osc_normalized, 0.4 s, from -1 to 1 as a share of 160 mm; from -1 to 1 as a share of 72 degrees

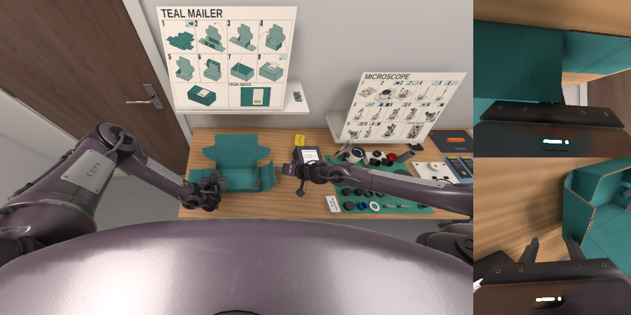R 444 -212 83, 43 43 -79, 0 88 47, 55. L 445 103 48, 81 2 -59, -2 100 1, 2. Base. Head 0 60. Camera 118 -2 772, 50 0 -87, 0 -100 0

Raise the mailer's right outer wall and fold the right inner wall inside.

[0.030, 0.513, -0.008, 0.040, -0.103, -0.058, 0.06, 0.000, 0.000, 0.000, 0.000, 0.000, 0.000, 1.00, 0.000, 0.000, 0.000, 0.000, 0.000]
